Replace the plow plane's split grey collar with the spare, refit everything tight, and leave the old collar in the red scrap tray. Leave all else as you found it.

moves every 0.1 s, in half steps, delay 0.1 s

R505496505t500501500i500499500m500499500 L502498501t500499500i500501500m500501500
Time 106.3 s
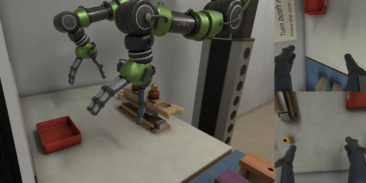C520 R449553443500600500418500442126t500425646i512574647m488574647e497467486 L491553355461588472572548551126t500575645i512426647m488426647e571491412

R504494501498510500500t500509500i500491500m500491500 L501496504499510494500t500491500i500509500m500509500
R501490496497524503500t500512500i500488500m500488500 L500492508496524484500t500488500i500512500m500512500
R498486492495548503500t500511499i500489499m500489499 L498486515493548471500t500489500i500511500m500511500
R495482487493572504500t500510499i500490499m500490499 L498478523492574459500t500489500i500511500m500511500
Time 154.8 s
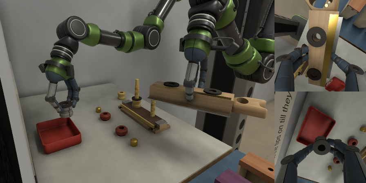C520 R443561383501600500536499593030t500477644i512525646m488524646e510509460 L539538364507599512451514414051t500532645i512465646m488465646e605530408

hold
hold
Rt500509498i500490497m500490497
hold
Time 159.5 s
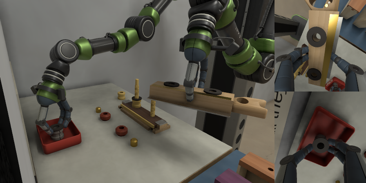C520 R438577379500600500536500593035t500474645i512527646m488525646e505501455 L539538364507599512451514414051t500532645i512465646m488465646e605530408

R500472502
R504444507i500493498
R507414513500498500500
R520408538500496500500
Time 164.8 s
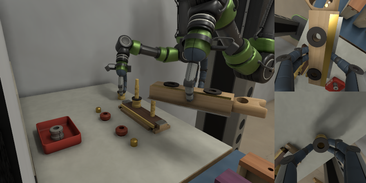C520 R483577470500600500505500600035t500474645i512527647m488525646e568532508 L539538364507599512451514414051t500533645i512465646m488465646e605530408

Rt500497500i500503500m500503500
Rt500496500i500504500m500504500
Rt500495500i500504500m500506500
Rt500495500
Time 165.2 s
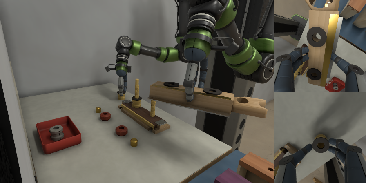C520 R483578470500600500505500600044t500470645i512532647m488530647e568532508 L539538364507599512451514414051t500533645i512465646m488465646e605530408

hold
hold
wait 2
R500510500t500508500i500492500m500492500
R498518500t500501500i500499500m500499500
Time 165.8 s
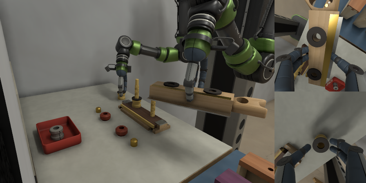C520 R483578470500600500505500600049t500467645i512533647m488532646e568532508 L539538364507599512451514414051t500533645i512465646m488465646e605530408

R498518500t500504499i500496499m500496499
Rt500504500i500495500m500495500
Ri500495500m500496500
Rt500503501i500496501m500496501
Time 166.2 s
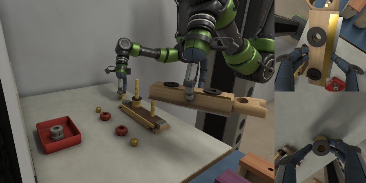C520 R483580470500600500505500600037t500473645i512527646m488526646e568532508 L539538364507599512451514414051t500533645i512465646m488465646e605530408

Rt500504500i500496500m500496500
Rt500501500i500499500m500499500
Rt500504499i500497499m500498499
Rt500507498i500494498m500495498
R500484502
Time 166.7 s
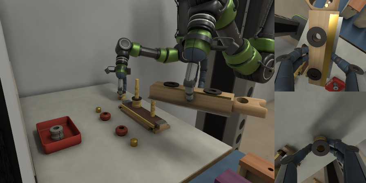C520 R483580470500600500505500600033t500474645i512525647m488524647e568532508 L539538364507599512451514414051t500533645i512465646m488465646e605530408

R500466502t500508498i500492498m500494499
R500432500
R502406500
R506382492
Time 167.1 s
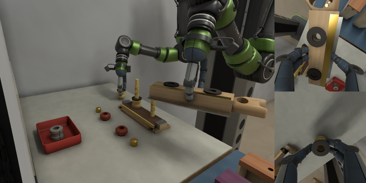C520 R483576470500600500505500600031t500476645i512524646m488523646e567532508 L539538364507599512451514414051t500533645i512465646m488465646e605530408

R514370482500500498500
R526370464
R534378448
R546392429
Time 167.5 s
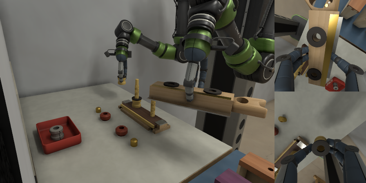C520 R484557467500600500505500600031t500476645i512524646m488523646e563532507 L539538364507599512451514414051t500533645i512465646m488465646e605530408

R554408412
R563434399
R569458390
R573480382
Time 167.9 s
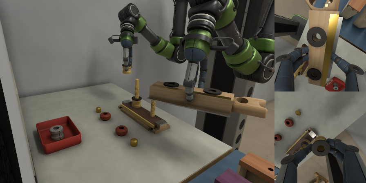C520 R492541454500600500505500600031t500476645i512524646m488523646e557533506 L539538364507599512451514414051t500533645i512465646m488465646e605530408

R575492380
R574500378
R575502380
R575504380
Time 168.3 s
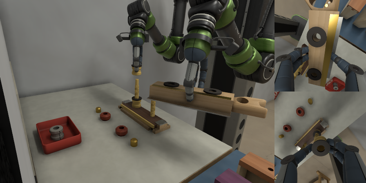C520 R505539433500600501505499600031t500476645i512524646m488523646e553533502 L539538364507599512451514414051t500533645i512465646m488465646e605530408

R572504385
R559502407
R542502431
R527500458
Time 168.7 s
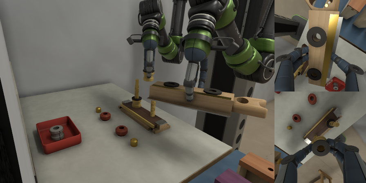C520 R515540415500600501505499600031t500476645i512524646m488523646e550532495 L539538364507599512451514414051t500533645i512465646m488465646e605530408

R517500477
R510500489
R507500494
hold
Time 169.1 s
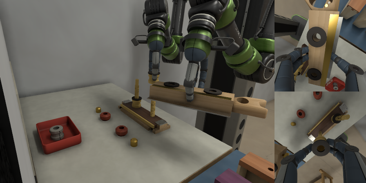C520 R518540411500600500505500600031t500476645i512524646m488523646e550532494 L539538364507599512451514414051t500533645i512465646m488465646e605530408

hold
hold
hold
R503510503
R503522503
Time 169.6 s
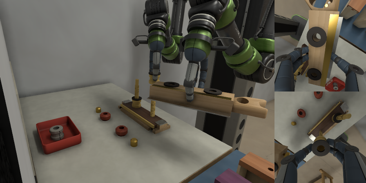C520 R518540410500600500505500600031t500476645i512524646m488523646e550532494 L539538364507599512451514414051t500533645i512465646m488465646e605530408

R503538503
R501546504
R500552502
R500554502
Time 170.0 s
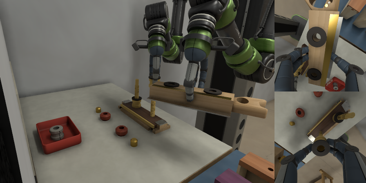C520 R518545411500600500505500600031t500476645i512524646m488523646e551532496 L539538364507599512451514414051t500533645i512465646m488465646e605530408

R500556502
R502560501
R502582501
R500600502
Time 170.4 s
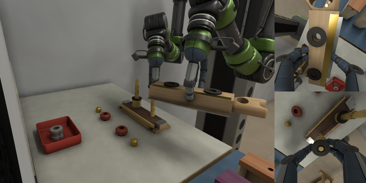C520 R518556411501600500505500600031t500476645i512524646m488523646e553533501 L539538364507599512451514414051t500533645i512465646m488465646e605530408

R500600502
R500584502
R500552502
hold
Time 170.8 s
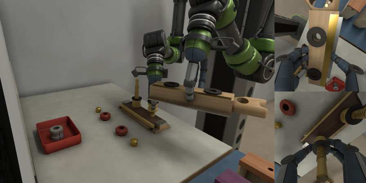C520 R518569411501600500505500600031t500476645i512524646m488523646e555533504 L539538364507599512451514414051t500533645i512465646m488465646e605530408

hold
R500502502
hold
hold
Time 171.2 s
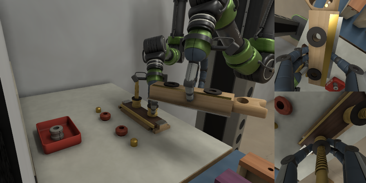C520 R518573411500600500505500600031t500476645i512524646m488523646e555533505 L539538364507599512451514414051t500533645i512465646m488465646e605530408

hold
R502496501t500506499i500495499m500496499
R502494500t500502500i500498500m500499500
Rt500499500i500501500m500501500
R500494500t500498500i500502500m500502500
Rt500497500i500503500m500503500
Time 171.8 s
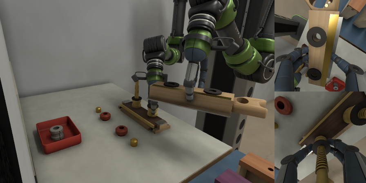C520 R518572410500600500505500600033t500475645i512526647m488524647e555533505 L539538364507599512451514414051t500533645i512465646m488465646e605530408

R500492502t500496500i500504500m500504500
R502476501t500490500i500509500m500511500
R502452501
R502414501m500507500
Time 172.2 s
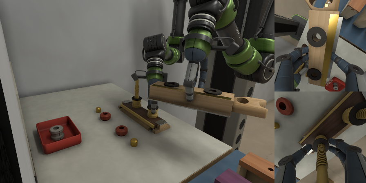C520 R518569410500600500505500600051t500466645i512533647m488533647e555533505 L539538364507599512451514414051t500533645i512465646m488465646e605530408

R501384504
R501362504m500501500
R496360507t500499500 L498496509500502500500
R472384530 L482496535500508500500
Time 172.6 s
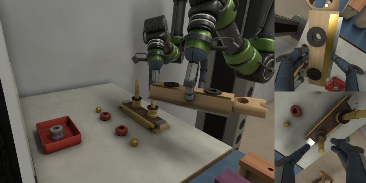C520 R518550411500600499505501600055t500464645i512535647m488536647e552533498 L539538364507599512451514414051t500533645i512465646m488465646e605530408

R444416556 L464496571500516500500
R415454581 L448498602498522500500
R400482595 L438496621498528500500
R394498601 L434496630500530500500
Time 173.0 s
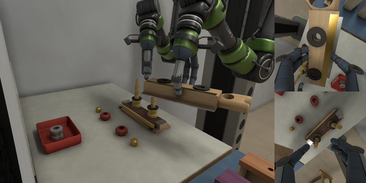C520 R507539421501600499505501600055t500463645i512535647m488536647e549532497 L532538377508599511442514419051t500533645i512465646m488465646e603530411

R392506604 L432496631500530502500
R392508602 L434498630502528501500
R392508602 L434498630502528501500
R391508600 L434498630502528500500
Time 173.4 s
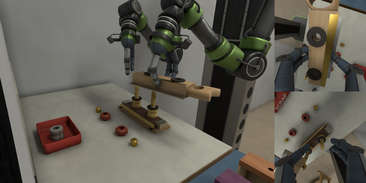C520 R491540435501600499505501600055t500463645i512535647m488536647e548532498 L522539395509599510431513428051t500533645i512465646m488465646e600529414

R395506599 L437496625500528500500
R410506585 L445496609500526500500
R430504567 L458496585500520502500
R459502541 L476496553
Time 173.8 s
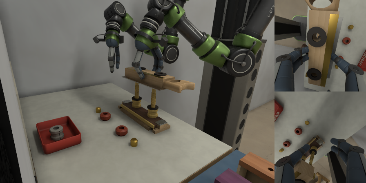C520 R473542451501600499505501600056t500463645i512535647m488536647e541532499 L511539415511599508421514441051t500533645i512465646m488465646e592527420

R481500521 L490496527502506500500
L500496508t500461485i500535487m500535487
hold
hold
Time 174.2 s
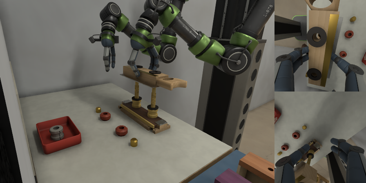C520 R470542453501600500505500600056t500463645i512535647m488536647e540531499 L509539419512599508419514443051t500533645i512465646m488465646e590526421

hold
hold
hold
R504498499
hold
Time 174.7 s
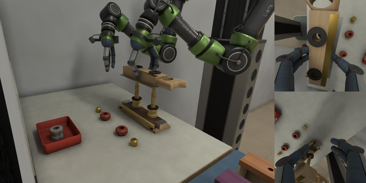C520 R470542453501600500505500600056t500463645i512535647m488536647e539531499 L509539419512599508419514443051t500533645i512466646m488466646e590526421

hold
L504508499500500502500
L504518499503498503500
L506528499
L504532499
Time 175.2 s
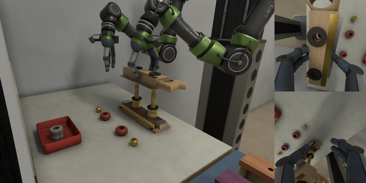C520 R470542453501600500505500600056t500463645i512535647m488536647e540531499 L509541419511599509419514442051t500533645i512466646m488466646e592527421

L504538499500500500500
L502544500
L504552499
L504558499
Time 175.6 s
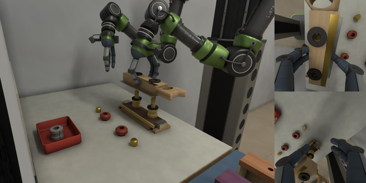C520 R470542453501600500505500600056t500463645i512535647m488536647e540531499 L509548418511599509419514442051t500533645i512466646m488466646e596528420

L504562499
L504562499
L504556499
L504544499
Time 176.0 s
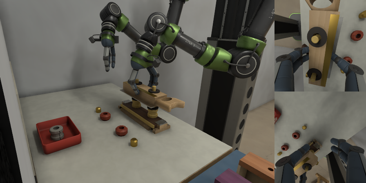C520 R470542453501600500505500600056t500463645i512535647m488536647e540531499 L509557419511599510419514443051t500533645i512466646m488466646e599529420

L504526499
L504512499
hold
hold
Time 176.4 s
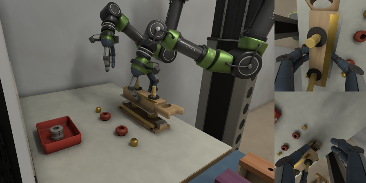C520 R470542453501600500505500600056t500463645i512535647m488536647e539531499 L509562419511599510419514442051t500533645i512466646m488466646e601530420

hold
L504502499t500468490i500526492m500526493
L504504499t500489498i500509498m500509498
L504504499t500501500i500499500m500499500
Lt500502500i500498500m500498500
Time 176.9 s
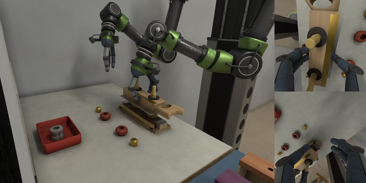C520 R470542453501600500505500600056t500463645i512535647m488536647e540531499 L509563419511599509419514442052t500534645i512465646m488466646e601530420

Lt500503500i500497500m500497500
L502496500t500503500i500496500m500496500
L502478500t500507500i500494501m500494501
L502454500t500506500i500496501m500496501
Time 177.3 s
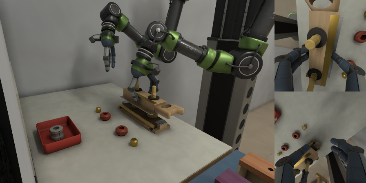C520 R470542453501600500505500600056t500463645i512535647m488536647e540531499 L510563418511599509419514442060t500538645i512461646m488461646e601530420

R502500493 L499420494t500504500
R503502481 L492398485499498502500t500501500
R504510443 L473414457495494505500
R503520404 L453448427491490506500
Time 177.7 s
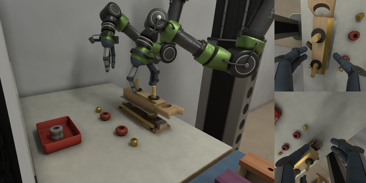C520 R471543450501600500505500600056t500463645i512535647m488536647e539531498 L508549416509599509420513442068t500543645i512458647m488458647e595528420

R503526375500500502500 L436486403490488509500
R504532363 L431508392490486509500
R504542363 L431530392490488511500
R506558370 L438548400490488511500
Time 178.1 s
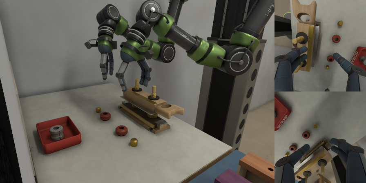C520 R471547433500600501505499600056t500463645i512535647m488536647e536530493 L498548402505600505423507436068t500543645i512458647m488458647e589526417

R506582395 L449576420492490510500
R506602424 L465598443494492508500
R504602458 L479600466
R503588481 L492586484
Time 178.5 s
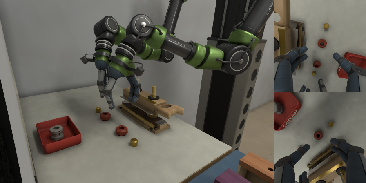C520 R471560416500600501505499600056t500463645i512535647m488536647e535529488 L490560389501600501427501432068t500543645i512458647m488458647e586524414

R503556495 L499556496
hold
R502510501
hold
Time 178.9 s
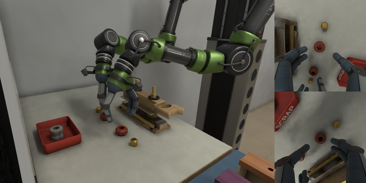C520 R471569415500600500505500600056t500463645i512535647m488536647e536529488 L489569388500600500427500432068t500543645i512458647m488458647e587525413

hold
hold
R502512500 L502512500t500495500i500505500m500505500
R502528500 L502528501
R502550500 L502552501t500495500i500505500m500505500
